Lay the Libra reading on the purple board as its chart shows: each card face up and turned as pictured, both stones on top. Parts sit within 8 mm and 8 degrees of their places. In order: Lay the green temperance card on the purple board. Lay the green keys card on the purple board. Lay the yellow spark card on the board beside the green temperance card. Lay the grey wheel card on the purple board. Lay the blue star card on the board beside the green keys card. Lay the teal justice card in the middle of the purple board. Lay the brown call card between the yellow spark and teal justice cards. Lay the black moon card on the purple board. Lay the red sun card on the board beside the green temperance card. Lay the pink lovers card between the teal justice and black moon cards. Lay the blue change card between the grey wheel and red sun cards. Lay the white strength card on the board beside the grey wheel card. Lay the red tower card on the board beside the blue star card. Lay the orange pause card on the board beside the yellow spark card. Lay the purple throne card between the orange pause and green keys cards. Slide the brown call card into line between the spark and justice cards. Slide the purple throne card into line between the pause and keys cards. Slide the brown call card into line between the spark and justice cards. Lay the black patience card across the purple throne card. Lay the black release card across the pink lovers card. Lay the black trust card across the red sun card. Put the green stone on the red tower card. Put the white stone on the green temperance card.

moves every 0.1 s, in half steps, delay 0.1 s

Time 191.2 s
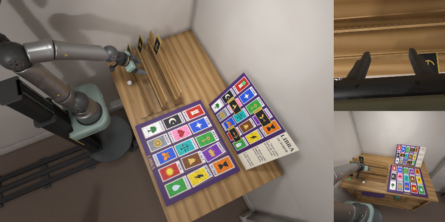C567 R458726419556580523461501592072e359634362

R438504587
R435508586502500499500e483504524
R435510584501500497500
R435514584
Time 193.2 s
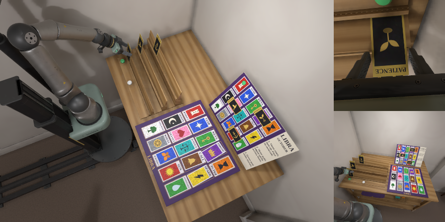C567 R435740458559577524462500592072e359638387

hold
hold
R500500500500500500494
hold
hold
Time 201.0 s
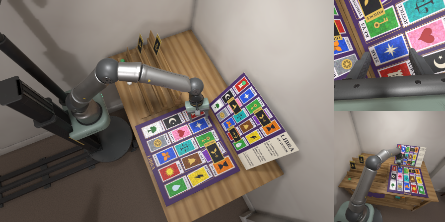C567 R534731342520594471402519492072e433652363

R426472577521522494500
R426474577521522494500
R427476579521522494500
R426478579521522494500
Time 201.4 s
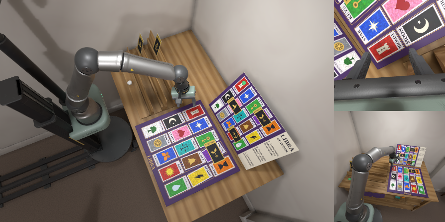C567 R518725359522596483404525512072e416642365

R425480578521522492500
R426482577521522492500
R427484579521522494500
R430486579521520494500
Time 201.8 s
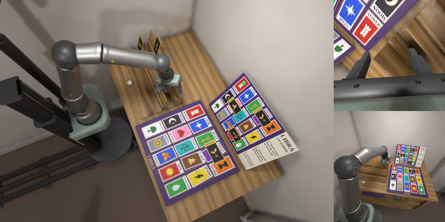C567 R501720377527596494409527533072e399636366

R428486580521520492500
R428488580521522492500
R432490583521522494500
R435492584521520494500
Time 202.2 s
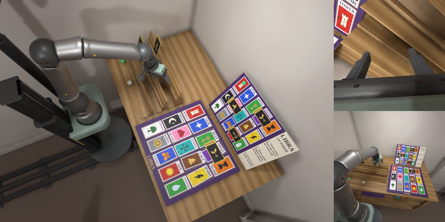C567 R485717395533594504418526551072e384633364

R435494586521520492500
R436494588521522492500
R439496588521522494500
R442500589521520492500
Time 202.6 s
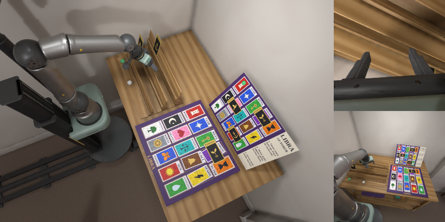C567 R471716414540591513430521568072e374633362

R445502592521520492500
R447504596521522492500
R451506596521522492500
R454510596521522494500
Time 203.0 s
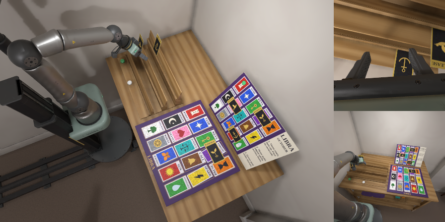C567 R460716432547586519441515580072e371633363

R461514597521522494500
R468520598521520492500
R482526589517516494500
R495532576513512496500
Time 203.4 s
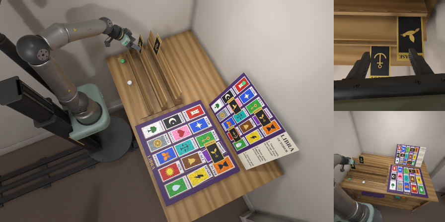C567 R451720454556580523456505589072e379633369

R509534549
R514530524
R512516505
hold
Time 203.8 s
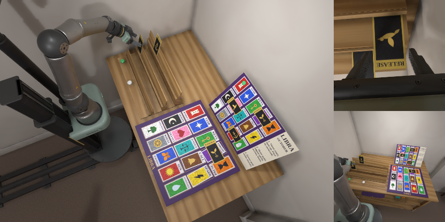C567 R452727465558577525460500592072e393636377

hold
hold
R505506502500502500500
R511512504
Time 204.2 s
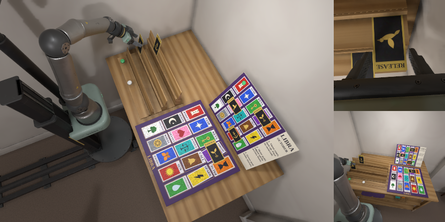C567 R453727465558577525461500592072e393636378

R513516505
R511514504
R505508502
hold
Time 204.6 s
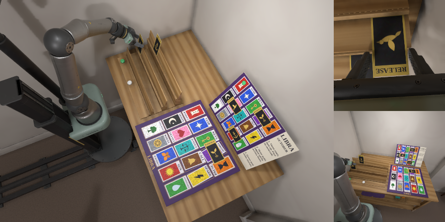C567 R455730466559577524461500592072e396637379

hold
R500500500500500500494
hold
hold
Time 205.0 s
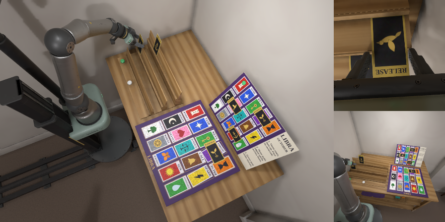C567 R455730466559577524461500592066e396637379

hold
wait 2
R500478500
R499458498
R494448492
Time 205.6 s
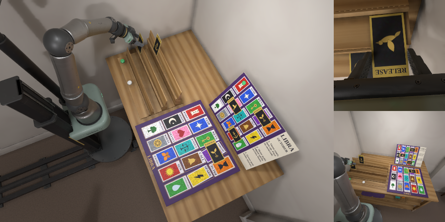C567 R455726466559577524461500592067e393636378

R494450479498498501500
R503456447495492503500
R514466421487486506500
R523476411481480507500
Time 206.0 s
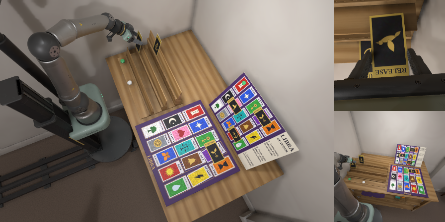C567 R455717458556579524457503590067e385634372

R528486408478474509500
R532492406478474509500
R534496407478474509500
R535502409476472510500
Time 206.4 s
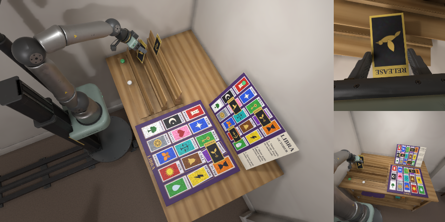C567 R463714434546587520439514578067e373633364

R536504411476472510500
R538506410476474510500
R540508409476474510500
R542510410475474508500
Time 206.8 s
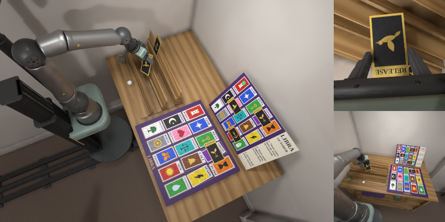C567 R471715414535593512423521560067e376633364

R542514410475474508500
R540516411478474509500
R542518410478474509500
R543518412475474508500
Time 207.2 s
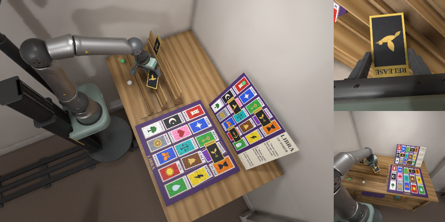C567 R481718394528596502411525539067e384633364

R544522413475474508500
R544524413478474509500
R544528413478474509500
R545530415476474510500
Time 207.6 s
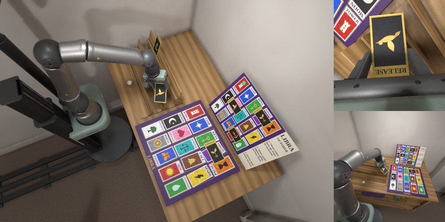C567 R489723377522597491405523519067e392634364

R543530416475474508500
R543534416477474507500
R542538419477474507500
R542544419478474509500
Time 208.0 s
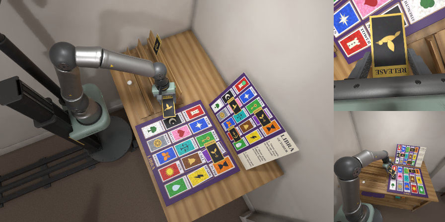C567 R500732356518595476402517492067e407638363

R541544421478474509500
R538550423477474507500
R535554427477476507500
R532560435479478506500e555528489
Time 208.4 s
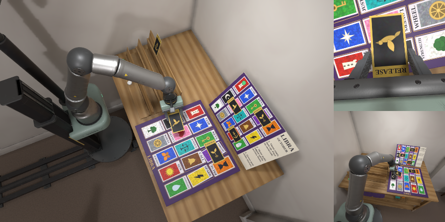C567 R509743339518592464405506470067e420644362

R527564446480478505500
R516556465488486504500
R508542485494494501500
R504522494
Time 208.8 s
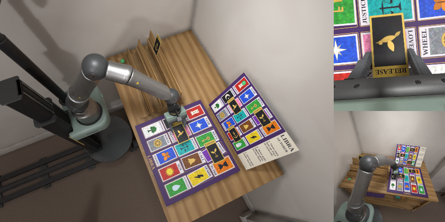C567 R513755330519588457409500460067e429649360

R501508502
hold
hold
R500510500
R498518501
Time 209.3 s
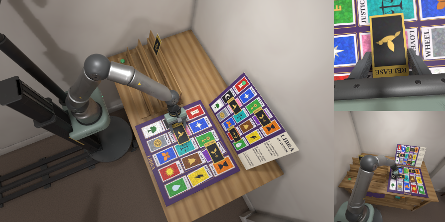C567 R513756330519588456409500460067e430650361

R498514501
R500506500500500500509
hold
R500500500
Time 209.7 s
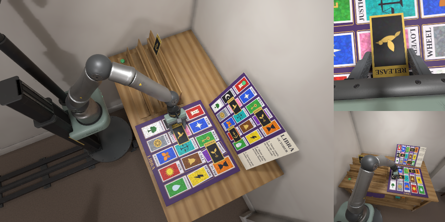C567 R513759330519588456409500460076e431650361

hold
hold
hold
R497474504
R495448512502502499500
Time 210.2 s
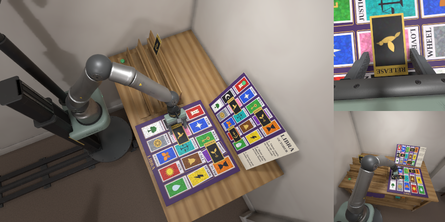C567 R513757331519588456409500460076e430649361

R482436536510510497500
R470438557517518494496
R464444567521524492500
R466454571522526491500
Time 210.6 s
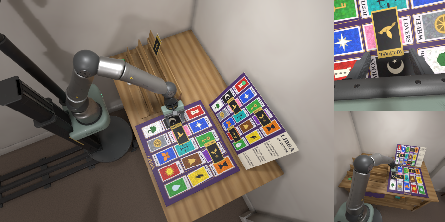C567 R507743341519591464405508471072e419643362

R469462573522528491500
R468464574525528492500
R470466575525526492500
R470468575524526490500
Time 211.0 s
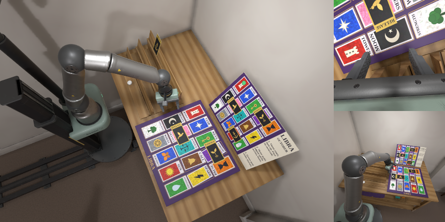C567 R500735358519596477402518494072e408638363

R472472579524528490500
R472472579523528493500
R475472580523526493500
R475472580524526490500
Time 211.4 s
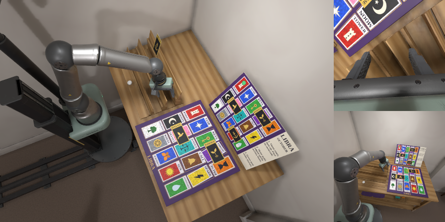C567 R494728375522597490405524519072e399636365

R475474580524526490500
R477476580524528490500
R480478581524528490500
R481478583524526490500
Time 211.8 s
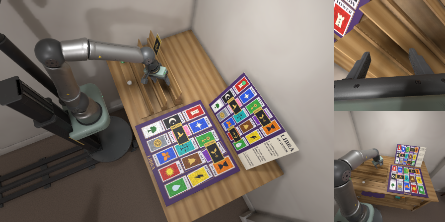C567 R489723391528596501412526540072e393634365

R480480581523526493500
R481480583525526492500
R482480585524526490500
R481480583524526490500
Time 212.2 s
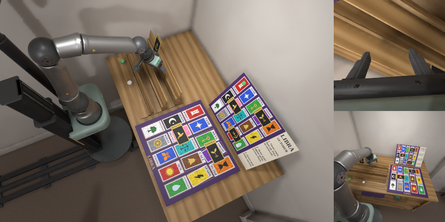C567 R485719410536592512424522562072e387633366

R483484582524528490500
R483486582524528490500
R484486584524526490500
R484486584524526490500
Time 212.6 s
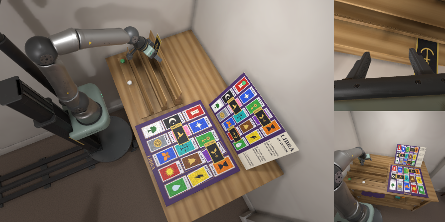C567 R480715431548585520443513581072e385633367

R486490585524528490500
R490494583522526491500
R494500577517520494500
R500510567513514496500
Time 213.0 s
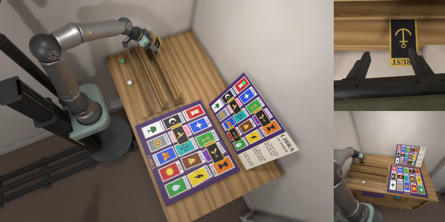C567 R478713449557579523460502591072e389634372

R509518545
R514522520
R512516505
hold
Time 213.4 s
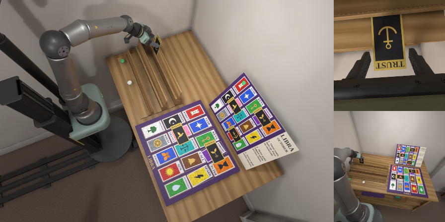C567 R480717455558577524462500593072e394636376

hold
hold
R504506500499500503500
R509512500498500505500
R512514501
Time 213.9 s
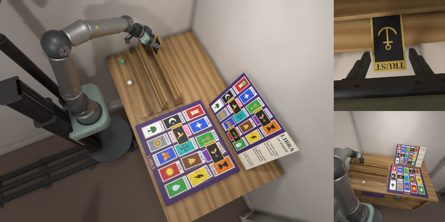C567 R481718455557578524462500593072e395636377

R511514504
R508510503
hold
hold
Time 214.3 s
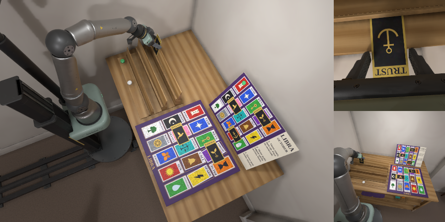C567 R483721456557579524462500593072e397637378

R500500500500500500494
hold
hold
hold
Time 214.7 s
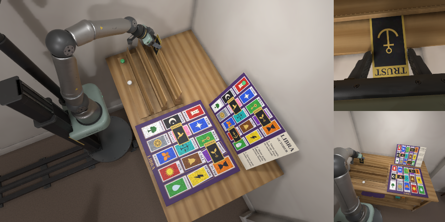C567 R483721456557579524462500593067e397637378

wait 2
R500478500
R499456498
R494450492
R491456478498498501500
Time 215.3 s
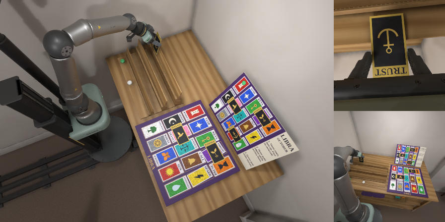C567 R482713455557579524462500593067e395636376

R496466446494494501500
R500478415488488504500
R506492399484482508500
R507502394482476509500
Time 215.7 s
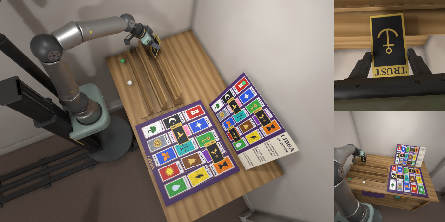C567 R482708438552582522454506589067e386633368

R507508394479474508500
R507512394478474509500
R508516395478476509500
R509518393478476509500
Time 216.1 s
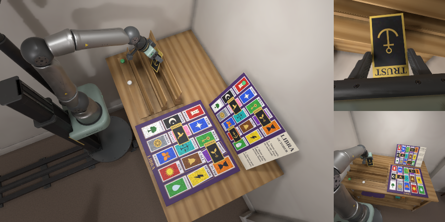C567 R484711414543589518437515576067e381633365

R510520394478474509500
R510522394478474509500
R510526394478476509500
R510526394479476508500
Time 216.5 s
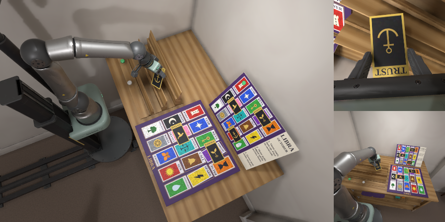C567 R486715391534593510423522560067e383633363

R510528394479474508500
R510530394478474509500
R511532396478476509500
R511530396478476509500
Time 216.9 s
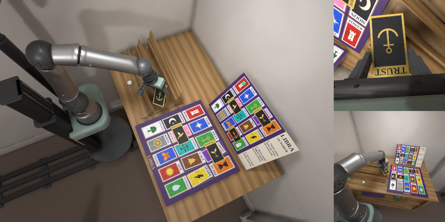C567 R488722367527596501411524539067e388633362

R511530396479476508500
R513532395479476508500
R513532395477476507500
R511532396477476507500
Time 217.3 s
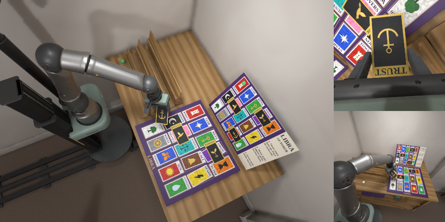C567 R491729344521597490404523518067e397635360

R511532396479476508500
R514532397479474508500
R514532397478474509500
R514532397478476509500
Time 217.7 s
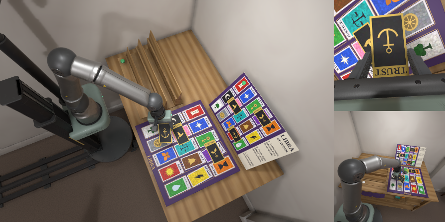C567 R494735324518596480402518498067e404637357

R515532396479476506500
R514532397479476506500
R515534399479476508500
R515538401479476508500
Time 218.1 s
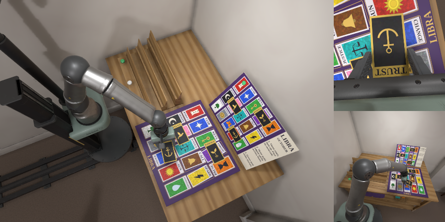C567 R497744298517593466404508474067e417643350

R514542406479478506500
R512544416482480504500
R510542444488486504500
R507536470
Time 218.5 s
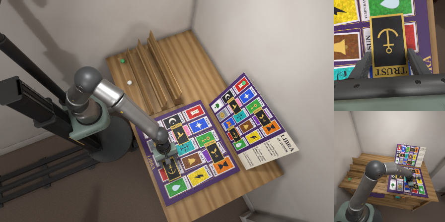C567 R500754280518589458408500460067e426649344

R504520489
hold
hold
hold
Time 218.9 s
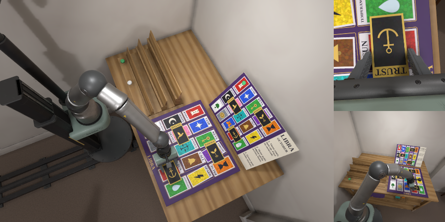C567 R500756279519588457408500460067e428650343

R501510502
R501518502
R501514502
R500502500500500500509
